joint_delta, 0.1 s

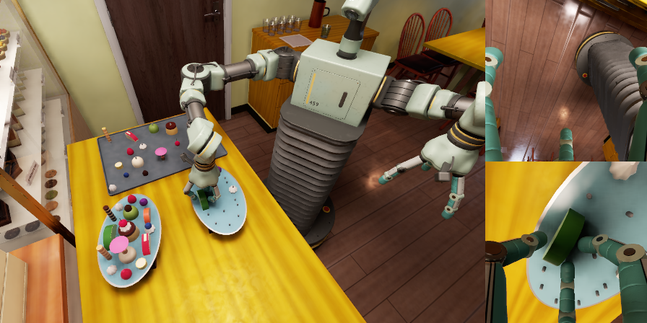R joints 94 33 -97 82 -123 103 54, 584 -215 94, 5 -6 -100, -80 60 -8, 37, tips 0 -33 147, 19 13 145, -19 13 145. L joints 130 59 -101 112 -109 130 -62, 392 312 311, 0 0 -100, 35 -94 0, 142, tips 0 82 147, 71 -41 147, -71 -41 147. Torso joints 334. Base. Camera 925 107 766, -59 -32 -74, -51 86 4

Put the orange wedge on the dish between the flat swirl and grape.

R538526496540514516445506t500502500i506502501m494501501 L500500500501500500501500 B500500500
